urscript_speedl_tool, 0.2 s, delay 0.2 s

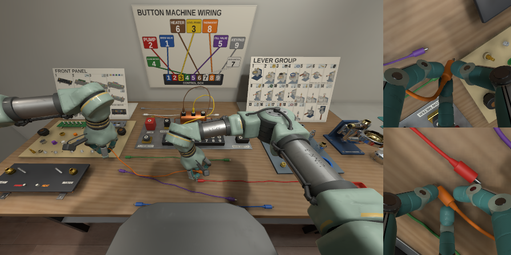R 33 530 300, 29 96 2, -95 29 -7, 20, tips 0 -20 147, 15 8 146, -14 8 146. L -330 418 316, -29 96 0, -96 -29 0, 9, tips 0 13 144, 9 -7 144, -9 -8 145. Base. Head 0 42. Camera 547, 0 68 74, 100 0 0

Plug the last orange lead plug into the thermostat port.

speedl(in_tool([0.000, 0.000, 0.000, 0.00, 0.00, 0.00]), a=5) # right
rq_move(255) # right
set_thumb([0.000, 0.029, -0.011]) # right
set_index([-0.014, -0.010, -0.016]) # right
set_middle([0.020, -0.010, -0.016]) # right
speedl(in_tool([0.000, 0.000, 0.000, 0.00, 0.00, 0.00]), a=5) # left
rq_move(255) # left
set_thumb([0.000, 0.000, 0.000]) # left
set_index([0.000, 0.000, 0.000]) # left
set_middle([0.000, 0.000, 0.000]) # left
set_base([0.000, 0.000, 0.00])
set_head([0.00, 0.00])
